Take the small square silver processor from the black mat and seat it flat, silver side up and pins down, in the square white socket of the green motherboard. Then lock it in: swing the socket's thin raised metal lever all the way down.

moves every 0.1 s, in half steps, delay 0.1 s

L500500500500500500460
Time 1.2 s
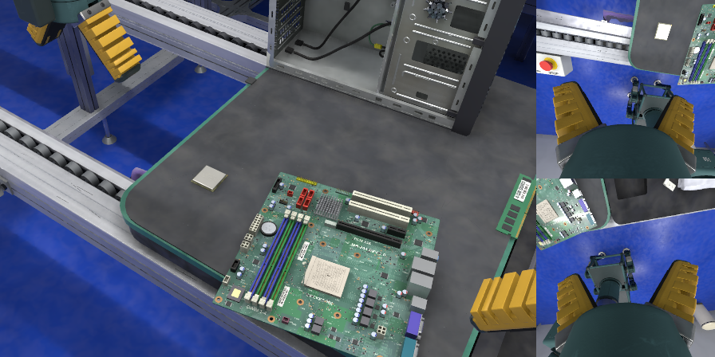C547 R556588290500600500584500445087e540484228 L450589381500600500584500445087e417494318

L504504502500492500500
L513512502500480500500
L528528505500462500500
L546544508500448500500
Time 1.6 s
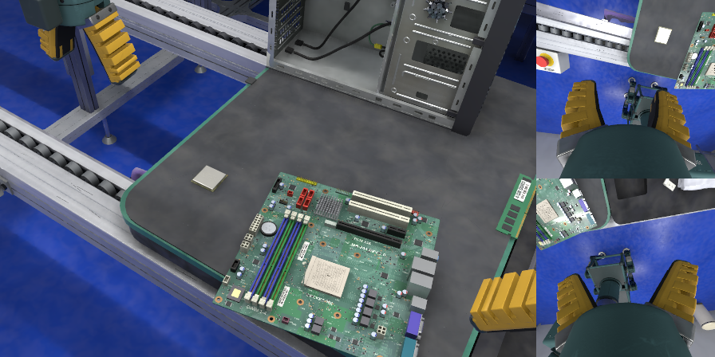C547 R556588290500600500584500445087e540484228 L453592381500600500591500458050e420496320

L556554510500438500500
L559558510500436500500
L555560508500436500500
L553562509500436500500
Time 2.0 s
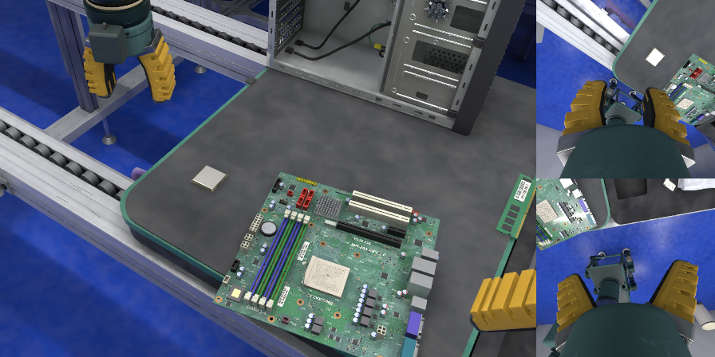C547 R556588290500600500584500445087e540484228 L465604383500600500600500502049e432504324

L550562509500436500500
L549564508503436500500
L543566507503436500500
L542570506502436499500
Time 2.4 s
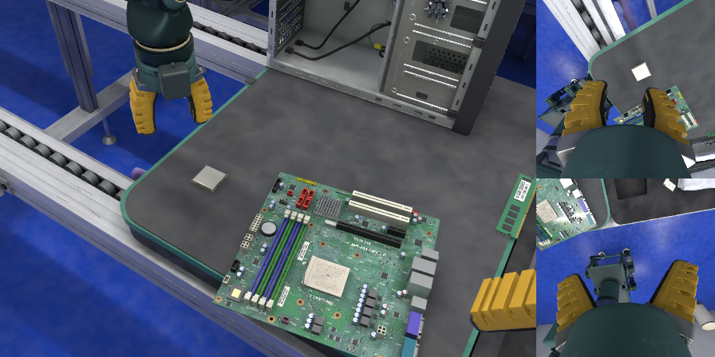C547 R556588290500600500584500445087e540484228 L475617385500600500589500546049e445514327

L538572507500436500500
L531574505500436500500
L524566503502446499500
L515556503502458499500
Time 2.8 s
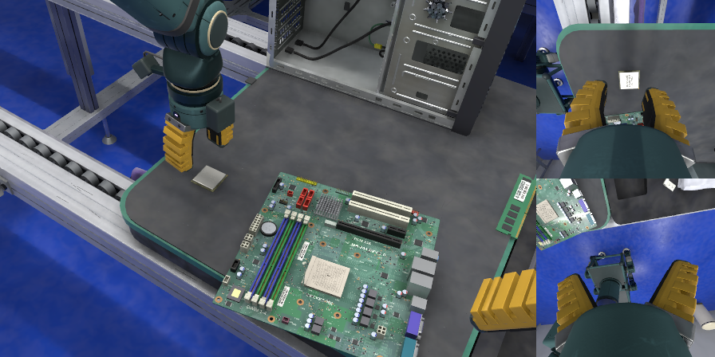C547 R556588290500600500584500445087e540484228 L482632386500600500560500580049e455527329

L507540502500474500500
L504528502500488500500
L503514500
hold
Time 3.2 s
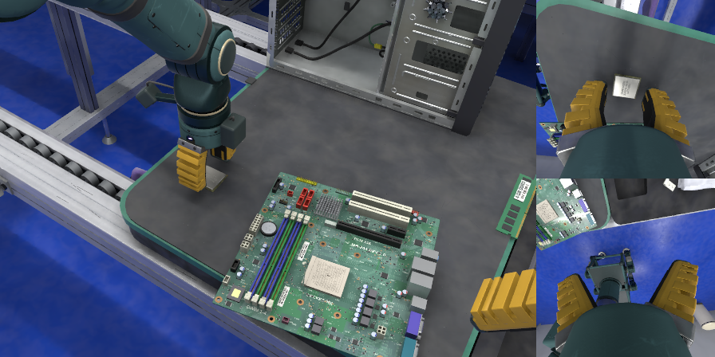C547 R556588290500600500584500445087e540484228 L483638386500600500550500587049e457532330

hold
hold
L500512500500502500491
L501524502
L501526502
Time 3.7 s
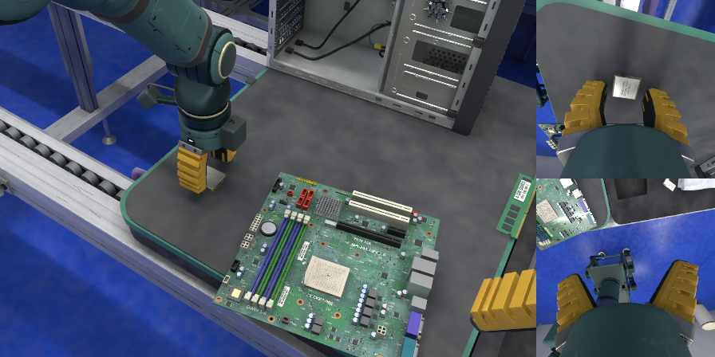C547 R556588290500600500584500445087e540484228 L483640386500600500551500586049e457534330

L500516500
L500508500
hold
hold
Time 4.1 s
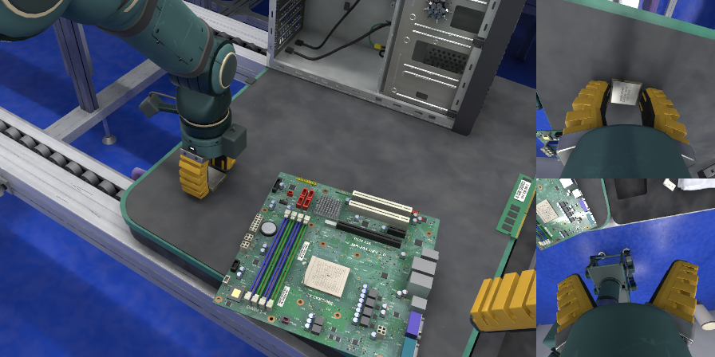C547 R556588290500600500584500445087e540484228 L483642386500600500551500586042e457535330

L499506498500500500490
L499506498500500500490
L499508498500500500493
hold
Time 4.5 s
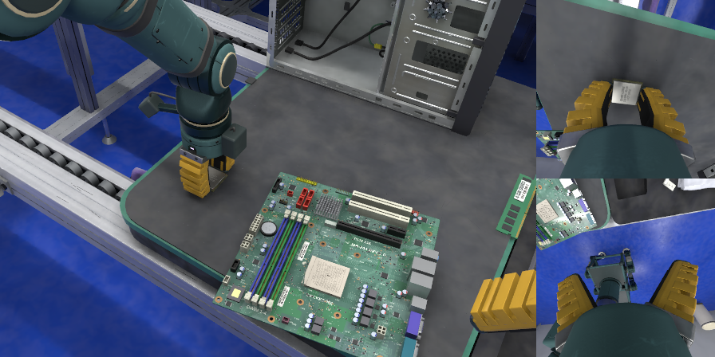C547 R556588290500600500584500445087e540485228 L483642386500600500551500586036e457535330

hold
L500508500500500500504
hold
hold
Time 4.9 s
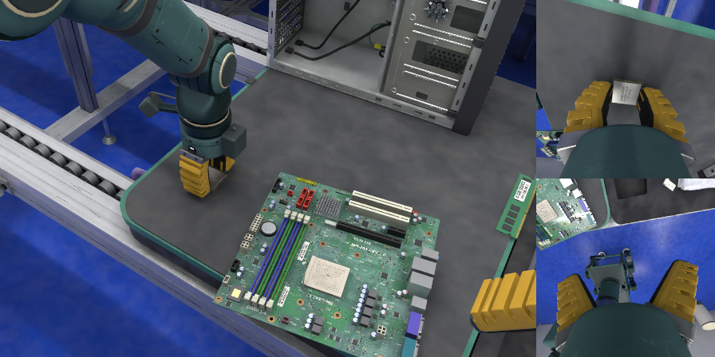C547 R556588290500600500584500445087e540484228 L483642386500600500551500586035e457535330

hold
hold
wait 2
L500500500
L499492498
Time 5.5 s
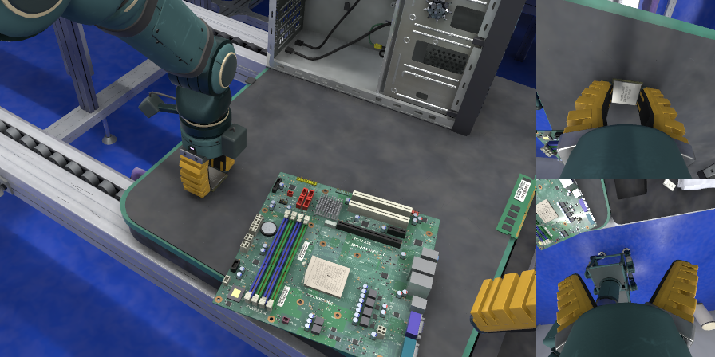C547 R556588290500600500584500445087e540485228 L483642386500600500551500586035e457535330

L500480500
L500470500
L500470500
L500474500
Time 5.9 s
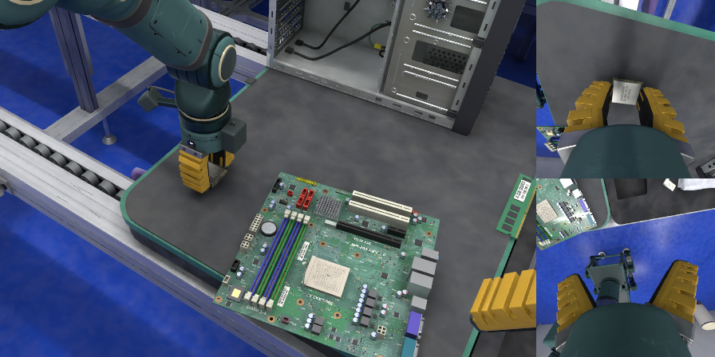C547 R556588290500600500584500445087e540484228 L483638386500600500551499586033e457531329

L500486500
hold
hold
hold
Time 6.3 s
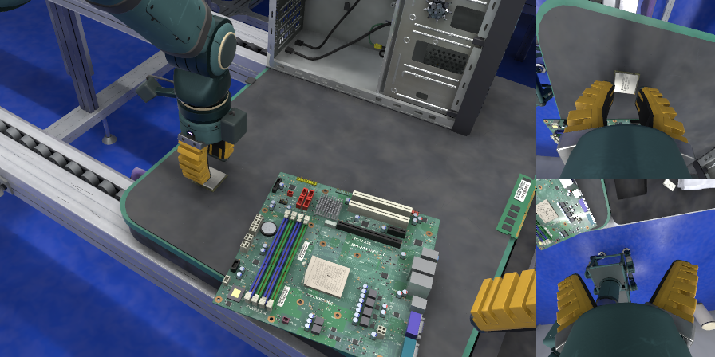C547 R556588290500600500584500445087e540484228 L483635386500600500551500586032e457530329

L500500500500500500512
hold
hold
hold
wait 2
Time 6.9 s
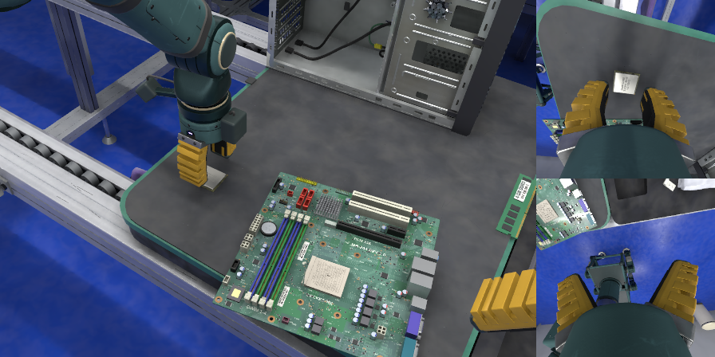C547 R556588290500600500584500445087e540484228 L483635386500600500551500586046e457530329

L498508501
L498520501
L500530500500500500494
L500532500
